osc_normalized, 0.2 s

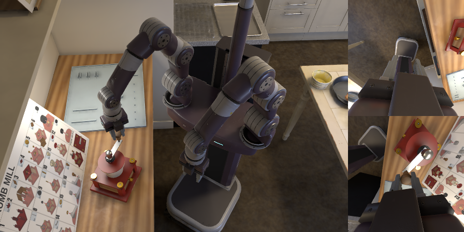R 358 -290 263, 1 0 -100, 90 -45 1, 28. L 346 59 255, 0 0 -100, 0 -100 0, 46. Base. Camera 847 290 1292, -53 -33 -78, -54 84 0

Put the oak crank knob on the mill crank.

[-0.017, -0.027, -0.028, 0.023, -0.041, -0.006, 0.61, 0.000, 0.000, 0.000, 0.000, 0.000, 0.000, 0.03, 0.000, 0.000, 0.000]
